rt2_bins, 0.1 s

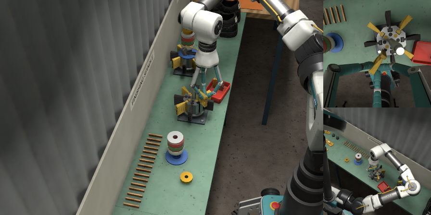R 427 -130 150, 0 9 -100, -74 -67 -6, 6, tips 0 -14 199, 4 4 197, -6 4 197. Camera 435 956 1195, 10 -69 -71, -99 -10 -4

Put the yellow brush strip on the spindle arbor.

0 128 128 126 128 128 127 246 128 128 128 128 128 128 128 128 128
